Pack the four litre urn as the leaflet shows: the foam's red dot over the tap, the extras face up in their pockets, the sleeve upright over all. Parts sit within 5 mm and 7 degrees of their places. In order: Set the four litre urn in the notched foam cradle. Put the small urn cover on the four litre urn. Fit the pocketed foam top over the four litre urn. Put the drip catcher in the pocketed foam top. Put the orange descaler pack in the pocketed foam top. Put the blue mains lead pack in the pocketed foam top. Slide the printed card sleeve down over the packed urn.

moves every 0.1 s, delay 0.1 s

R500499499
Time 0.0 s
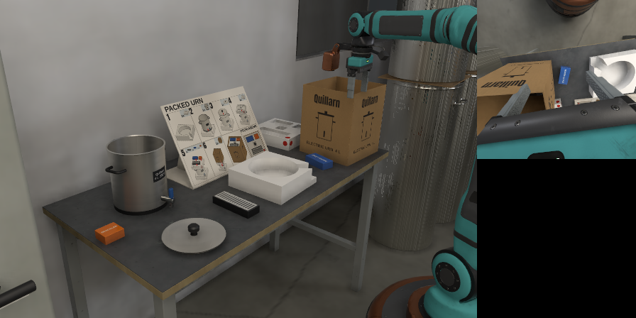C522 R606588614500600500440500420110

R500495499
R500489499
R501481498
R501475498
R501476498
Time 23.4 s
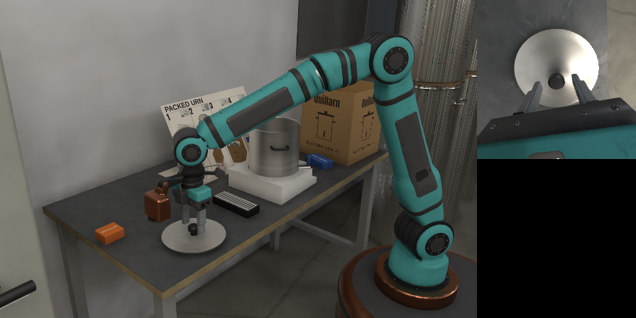C522 R472653499500600500569500427058

hold
hold
R501498501500500500460
R501498501500500500460
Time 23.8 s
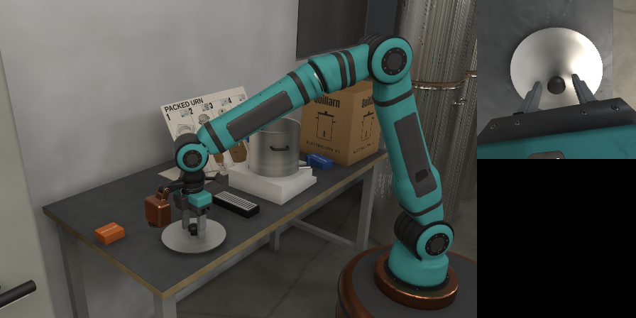C522 R472656499500600500569500427058

R501498500500500500460
R501499500500500500469
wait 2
R501492500
R501484500
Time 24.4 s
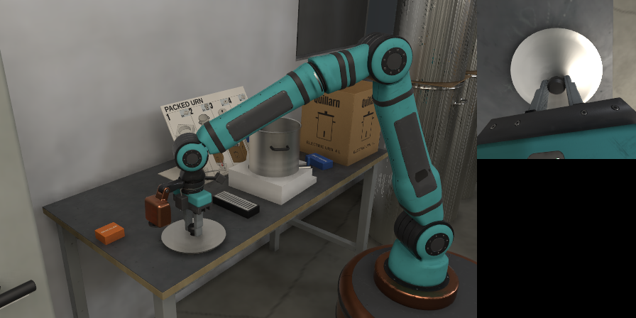C522 R472656499500600500569500427031

R501470500
R502458501
R503443502
R504433504
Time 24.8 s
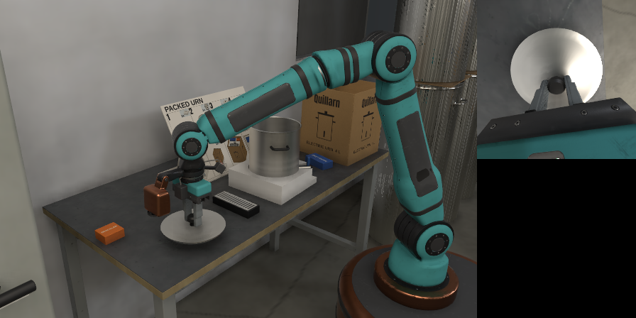C522 R472646499500600500569500427031

R506426508
R510425512
R515427519
R520430525
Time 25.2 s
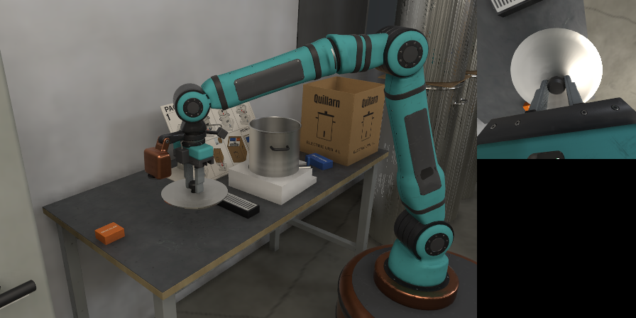C522 R474622502500600500569500427031

R526438535
R531446543
R537461551
R542473556
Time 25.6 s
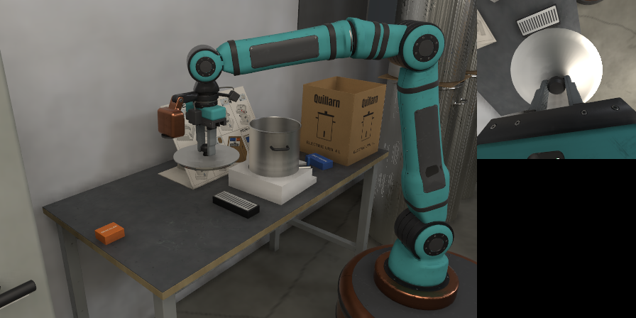C522 R483601515500600500569500427031

R545485560
R546491562
R545494563
R545495563
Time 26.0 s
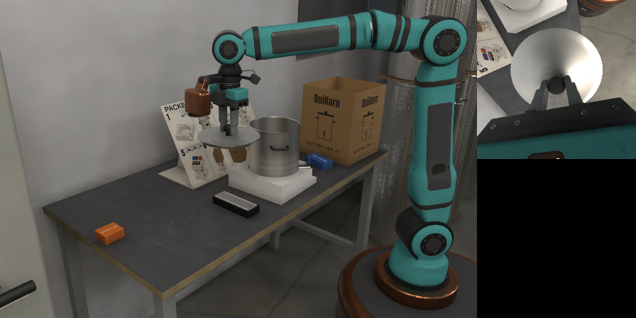C522 R497596535500600499569500427031

R546495562
R546495562
R546496563
R545497562
